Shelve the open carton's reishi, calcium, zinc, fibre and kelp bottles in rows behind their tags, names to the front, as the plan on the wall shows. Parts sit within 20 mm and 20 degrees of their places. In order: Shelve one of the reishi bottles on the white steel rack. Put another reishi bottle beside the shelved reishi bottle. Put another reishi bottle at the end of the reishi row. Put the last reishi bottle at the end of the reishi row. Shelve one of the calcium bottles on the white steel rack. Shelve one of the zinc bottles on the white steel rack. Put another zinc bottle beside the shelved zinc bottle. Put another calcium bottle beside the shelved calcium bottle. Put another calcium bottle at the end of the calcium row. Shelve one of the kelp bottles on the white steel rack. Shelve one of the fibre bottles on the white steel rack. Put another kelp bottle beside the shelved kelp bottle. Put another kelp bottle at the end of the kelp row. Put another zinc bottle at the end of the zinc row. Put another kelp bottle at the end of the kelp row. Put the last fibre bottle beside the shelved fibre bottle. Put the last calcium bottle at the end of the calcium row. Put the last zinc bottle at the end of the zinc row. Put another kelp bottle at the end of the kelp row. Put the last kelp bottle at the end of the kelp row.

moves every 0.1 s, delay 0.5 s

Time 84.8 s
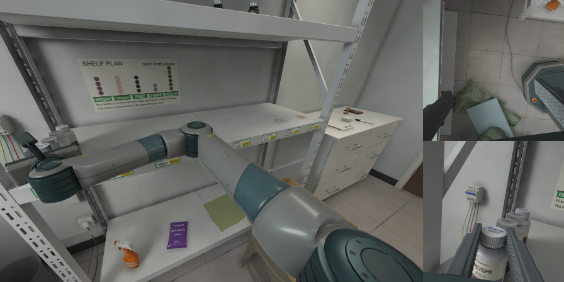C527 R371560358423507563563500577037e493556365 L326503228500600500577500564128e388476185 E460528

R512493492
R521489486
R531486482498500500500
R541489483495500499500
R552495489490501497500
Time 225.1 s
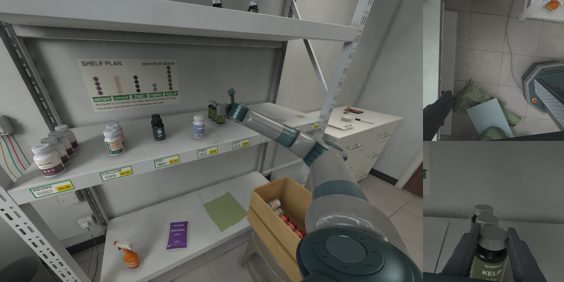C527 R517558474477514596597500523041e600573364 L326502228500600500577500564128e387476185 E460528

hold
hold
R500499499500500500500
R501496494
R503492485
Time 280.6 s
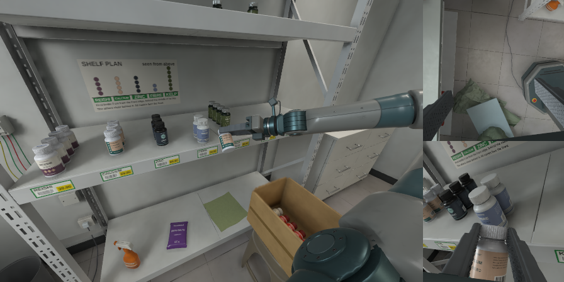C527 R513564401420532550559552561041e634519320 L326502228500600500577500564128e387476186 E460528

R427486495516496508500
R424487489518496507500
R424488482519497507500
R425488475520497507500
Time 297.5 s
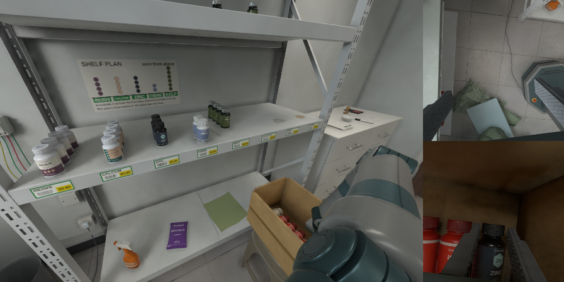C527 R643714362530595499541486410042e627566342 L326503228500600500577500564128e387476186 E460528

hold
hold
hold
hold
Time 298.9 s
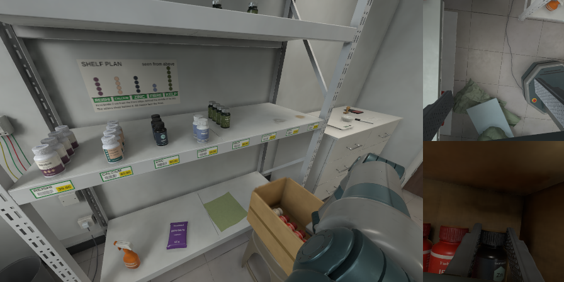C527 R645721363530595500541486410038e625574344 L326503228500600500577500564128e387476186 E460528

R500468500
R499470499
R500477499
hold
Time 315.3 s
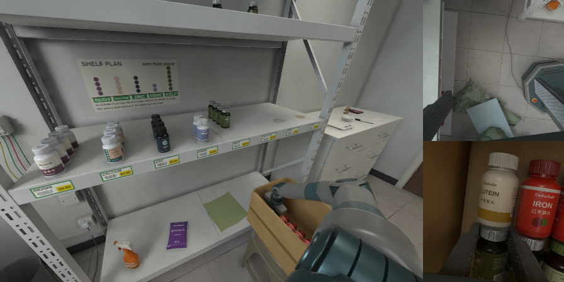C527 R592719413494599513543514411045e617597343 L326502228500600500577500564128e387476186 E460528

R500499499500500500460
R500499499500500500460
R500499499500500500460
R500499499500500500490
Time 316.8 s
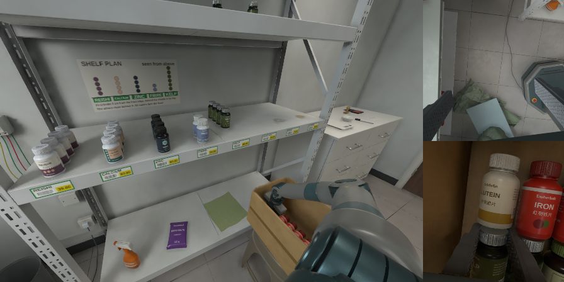C527 R592718413495599513543514411041e618596343 L326502228500600500577500564128e387476185 E460528

hold
hold
hold
R503487500502497498500
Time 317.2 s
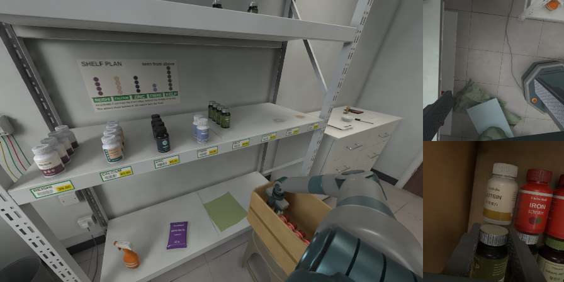C527 R593709414495599513543514411041e621588344 L326502228500600500577500564128e387476185 E460528

R506476501504495496500
R510460502506492492500
R510448502507489490500
R510436503509487488500
R508428504510485487500
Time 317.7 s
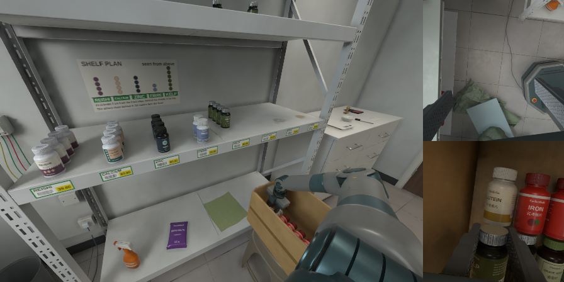C527 R594707414495599512543514411041e621586344 L326502228500600500577500564128e387476185 E460528

R503423504512483487500e501422500
R498422504513482488500
R492422505514482490500
R487423506515481492500
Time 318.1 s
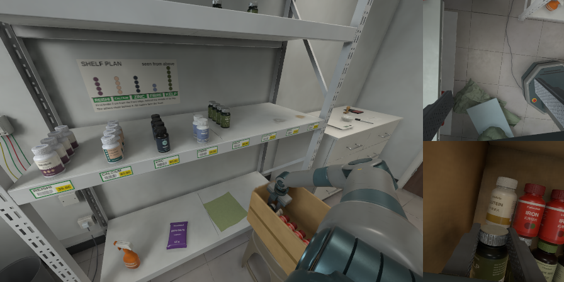C527 R596698415500598518550515415041e623575345 L326502228500600500577500564128e387476185 E460528

R482425507515481495500
R479428507516480497500
R477432507516480500500
R475435506516479502500
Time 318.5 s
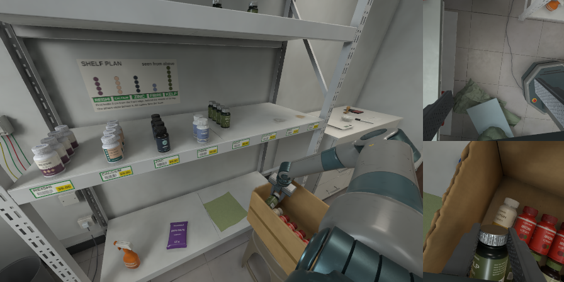C527 R598675417510594531567517427041e624551345 L326502228500600500577500564128e387476186 E460528

R475437506515478503500
R475438505515478504500
R475439505514478505500
R475440503514478505500
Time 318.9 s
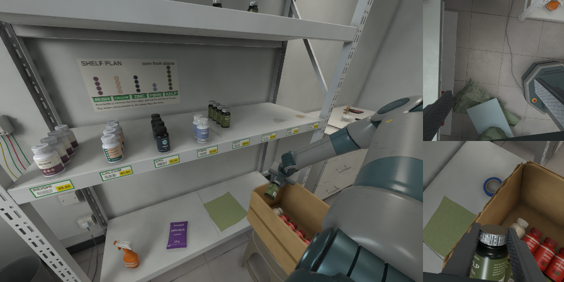C527 R594651420509587549581522446041e623530341 L326502228500600500577500564128e387476186 E460528

R476441503514478505500
R476441502515478506500
R477442501515479506500
R477441500515479506500
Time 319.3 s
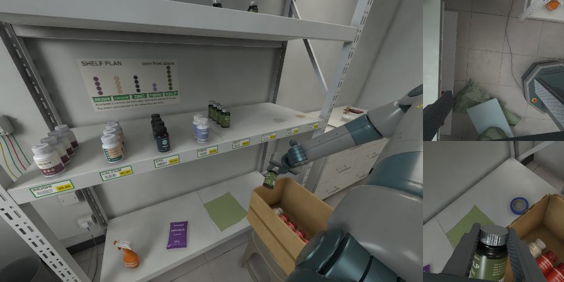C527 R586631422494577563590531471041e626518332 L326502228500600500577500564128e387476186 E460528

R477442499515479506500
R477441498515478506500
R477442498515478506500
R477442498515478506500
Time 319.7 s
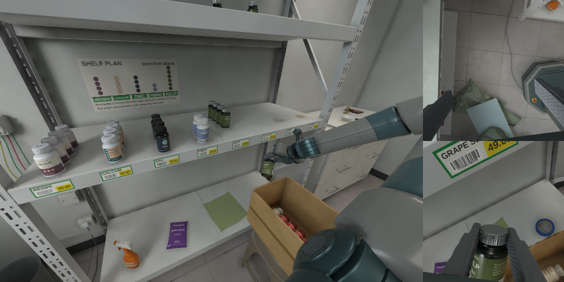C527 R578613424474566570592538498041e631514321 L326502228500600500577500564128e387476186 E460528

R476443498515479506500
R476444498515479506500e509520498
R475445499515479506500e507521504
R475447501515479506500e504522511
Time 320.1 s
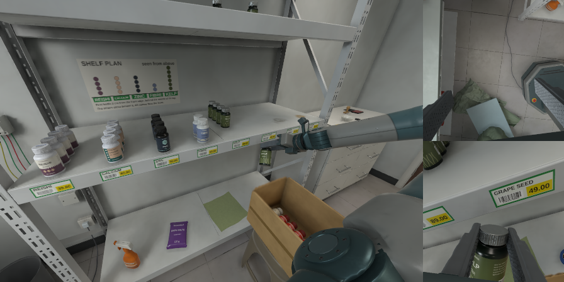C527 R570595424454552571587542525041e637517311 L326502228500600500577500564128e387476186 E460528

R474449502516479506500e501525519
R473452504516479506500e498528526
R472456508516479506500
R470462511516480506500
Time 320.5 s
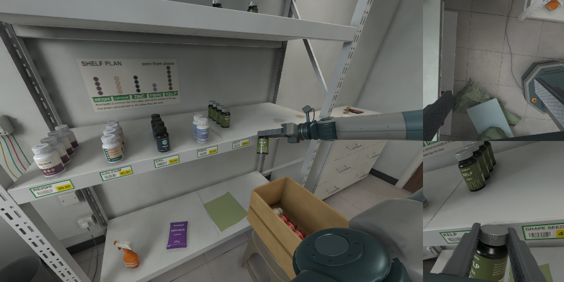C527 R563577424435538565575541551041e641523307 L326502228500600500577500564128e387476186 E460528

R468469515517480506500
R466475518517480505500
R464481522517480505500
R462487525517481505500
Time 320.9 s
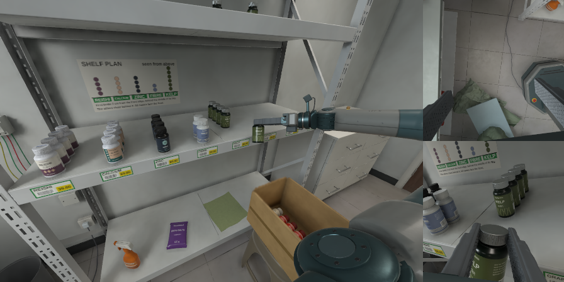C527 R555562425419524553559535573041e642530311 L326502228500600500577500564128e387476186 E460528

R462497527517482504500
R463506528515483504500
R468516527512487503500
R474523524508490502500
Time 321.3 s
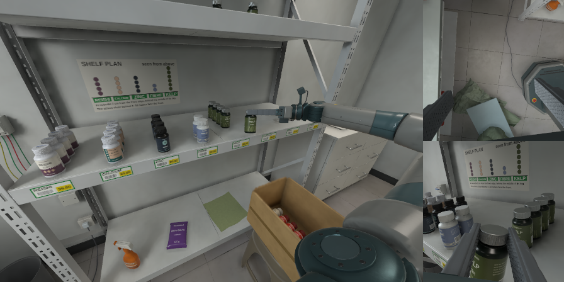C527 R545552429408511537538523589041e638541325 L326502228500600500577500564128e387476186 E460528

R483524517
R490520511
R496512505
R498506501
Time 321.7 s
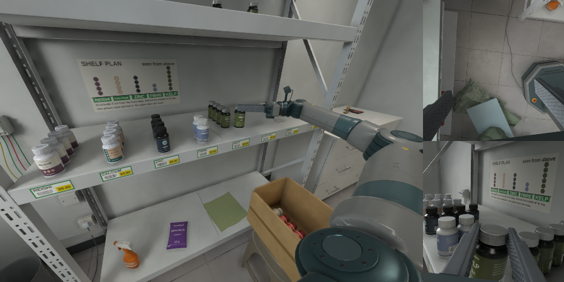C527 R534550437402502517518507598041e625556345 L326502228500600500577500564128e387476186 E460528

hold
hold
R500499499501500500500
hold
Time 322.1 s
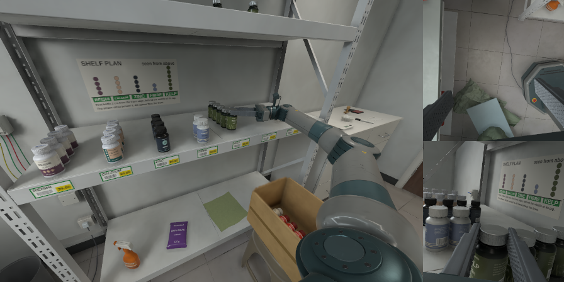C527 R527557444400499509509501600041e614565355 L326502228500600500577500564128e387476185 E460528

R500498498
hold
R500498498500500500513
hold
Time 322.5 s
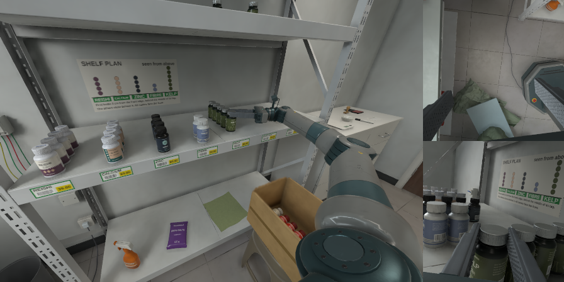C527 R527559445400499509509501600041e613566356 L326502228500600500577500564128e387476185 E460528

hold
hold
R501498498
R509494497
R520490496
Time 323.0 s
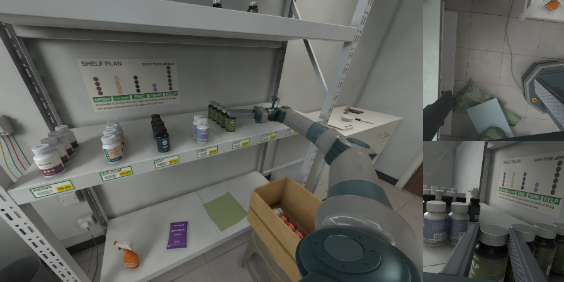C527 R527559445400499509509500600055e613566356 L326502228500600500577500564128e387476185 E460528

R533486493499502499500
R543486490497505499500
R547491485493509498500
R547499480490513497500
R543507477487517496500
R538514475485519496500
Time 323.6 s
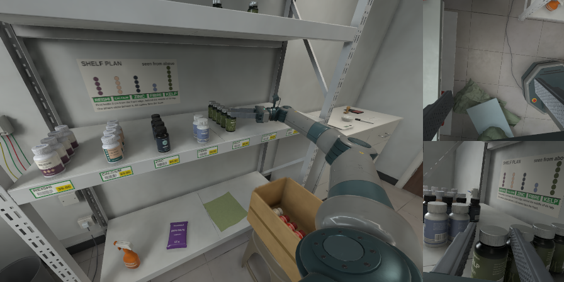C527 R529558445400499509509500600054e613565356 L326502228500600500577500564128e387476185 E460528

R534520474484520496500e536454442
R532525474484520496500e529460445
R531528474484521497500
R530531474484521497508
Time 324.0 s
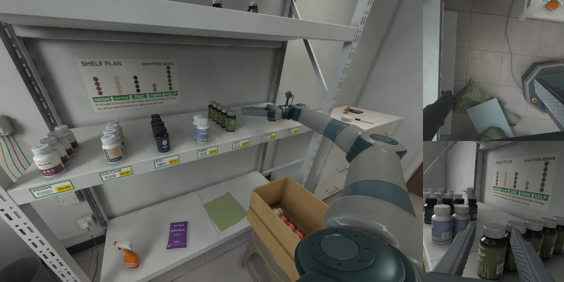C527 R542555442401502517517506598054e624557346 L326502228500600500577500564128e387476185 E460528

R529534474484521497500
R527537475484521498500
R525540477484521498500
R524542479485521498500
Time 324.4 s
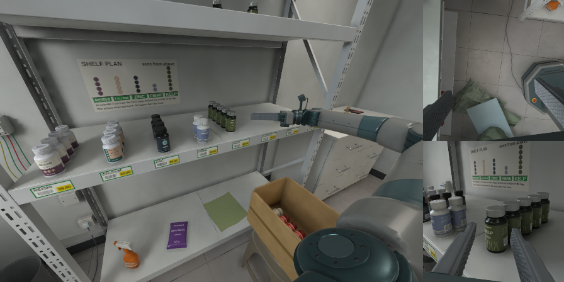C527 R554561435407510536538520590054e636542328 L326502228500600500577500564128e387476186 E460528

R522545481485521498500
R521547483485521498500
R520548483484521498500
R520549484484521498500
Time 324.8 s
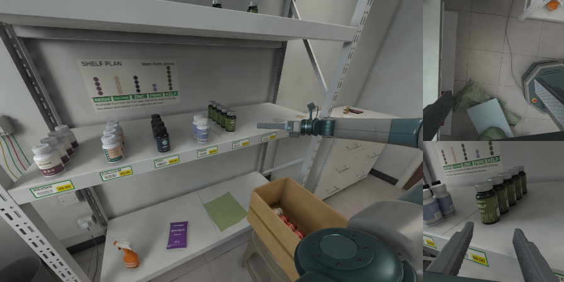C527 R563571427418520554558533575062e642533313 L326502228500600500577500564128e387476186 E460528

R520549484484521498500
R519550485484521498500
R518551485484521498500
R517551486484521498500
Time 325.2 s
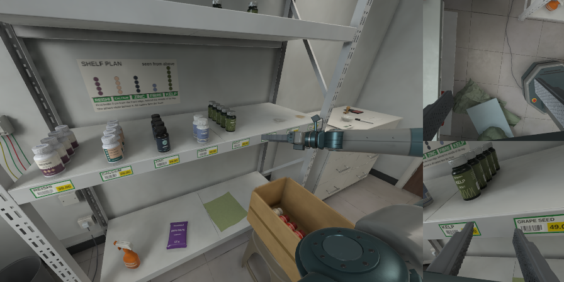C527 R570585421433531567573543553062e645532303 L326502228500600500577500564128e387476186 E460528

R515551487483521498500e501515510
R515550488483520498500e498513516
R514550489482520498500e495510523
R513551490481519499500e493508527
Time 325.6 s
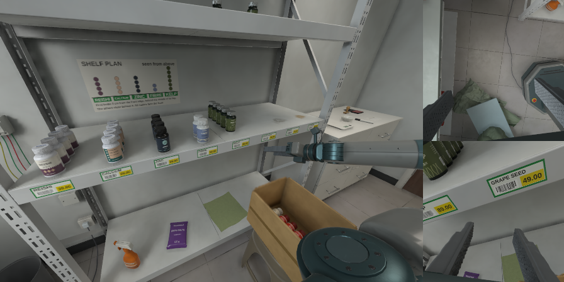C527 R576601417450544574583549527062e647535300 L326502228500600500577500564128e387476186 E460528

R513551491481519499500
R513552491480518499500
R513552492480518500500
R512551492480517501500
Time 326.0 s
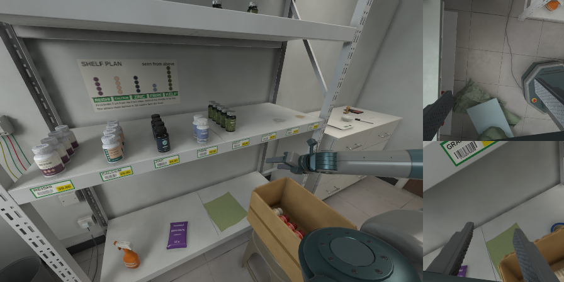C527 R581617413468558575587550498062e648540302 L326502228500600500577500564128e387476186 E460528

R512551492480517501500
R512551492480517501500e485515534
R512552491479517501500
R511552491479517502500
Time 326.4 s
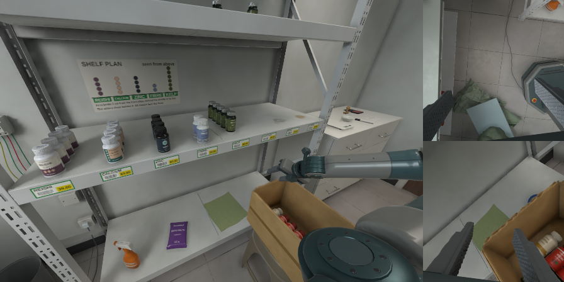C527 R585634411483573566584546471062e645542310 L326502228500600500577500564128e387476186 E460528

R510551490480517502500
R510550490480517502500
R509550489480517502500
R509549489480517502500
